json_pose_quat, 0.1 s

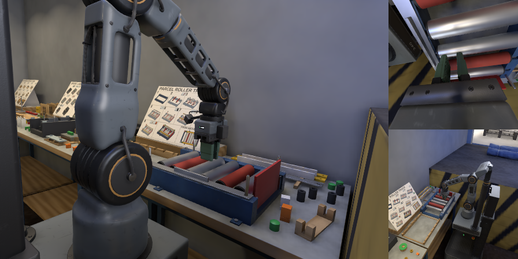R 369 -29 117, 0 0 -100, 100 -3 0, 17. Base. Camera -189 -356 299, 81 56 -17, 58 -81 6
{"arm": {"position": [0.369, -0.029, 0.117], "rotation": [0.002, 0.717, 0.697, 0.001], "gripper": 0.017}, "base": [0.000, 0.000, 0.000]}

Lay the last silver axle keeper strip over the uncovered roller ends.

{"arm": {"position": [0.432, -0.051, 0.120], "rotation": [0.004, 0.717, 0.697, 0.001]}}
